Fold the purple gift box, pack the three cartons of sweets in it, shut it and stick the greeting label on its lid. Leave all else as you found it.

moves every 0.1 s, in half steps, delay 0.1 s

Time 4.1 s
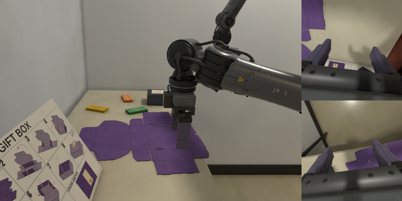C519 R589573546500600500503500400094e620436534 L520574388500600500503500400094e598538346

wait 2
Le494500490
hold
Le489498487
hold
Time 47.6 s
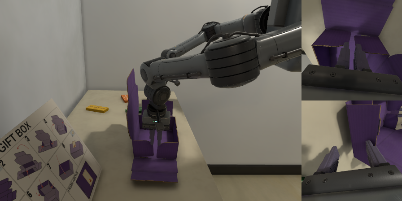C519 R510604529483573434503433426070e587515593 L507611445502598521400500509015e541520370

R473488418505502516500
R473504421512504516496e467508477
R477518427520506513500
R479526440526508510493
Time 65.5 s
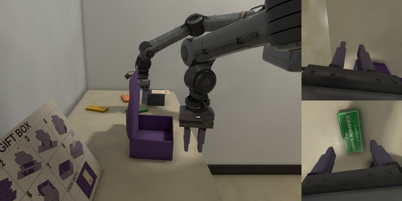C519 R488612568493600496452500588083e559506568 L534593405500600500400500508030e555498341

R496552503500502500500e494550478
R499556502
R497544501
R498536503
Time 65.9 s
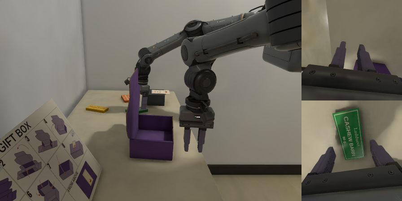C519 R488622568493600496453500588083e558513564 L534593405500600500400500508030e555498341

R499532502
R500520500
hold
hold
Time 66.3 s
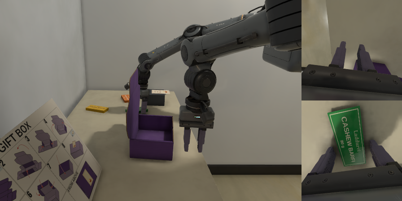C519 R488627568493600496453500588083e557519560 L534593405500600500400500508030e555498341

R499498502499500502497
hold
R500500500500500500500
hold
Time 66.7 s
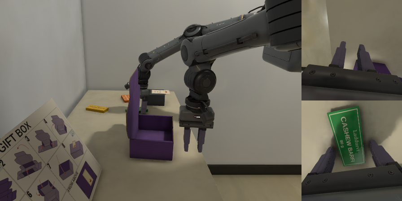C519 R487627569492600496453500588083e557519561 L534594406500600500400500508030e555498341

hold
R500500500500500500497
hold
R500500500500500500497
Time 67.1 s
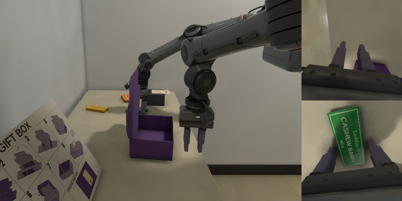C519 R487627569492600496453500588077e557519560 L534593405500600500400500508030e555498341

hold
R500500500500500500497
hold
R500500500500500500497
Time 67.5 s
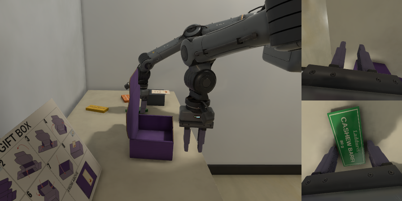C519 R487627569492600496453500588071e557519560 L534593405500600500400500508030e555498341

hold
R500500500500500500497
hold
R500500500500500500497
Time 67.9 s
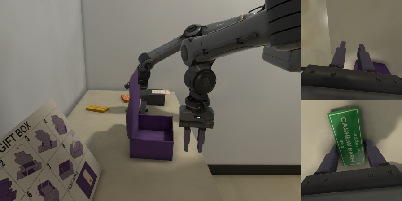C519 R487627569492600496453500588065e557519560 L534593405500600500400500508030e555498341

hold
R500500500500500500497
hold
R500500500500500500497
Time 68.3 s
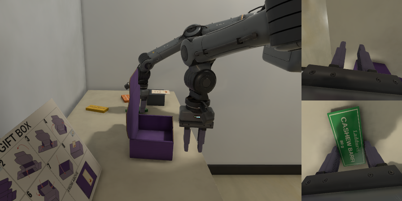C519 R487627569492600496453500588059e557519560 L534593405500600500400500508030e555498341

hold
R500500500500500500497
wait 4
R500464500
R503428499
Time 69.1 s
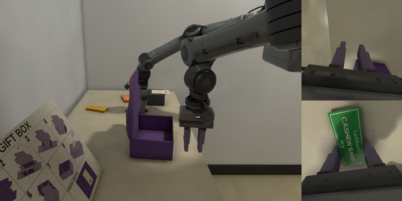C519 R487627569492600496453500588055e557519560 L534593405500600500400500508030e555498341

R512410495500506500500
R533414482500512500500
R565432461500520500500
R592452446498528499500
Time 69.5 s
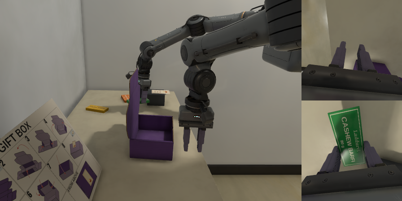C519 R491610566492600496457500590055e562505573 L533593406500600500400500508030e555498341

R603464439498532499500
R602470433499532497500
R589474419499530497500e528488525
R573480403498528499500e503490504
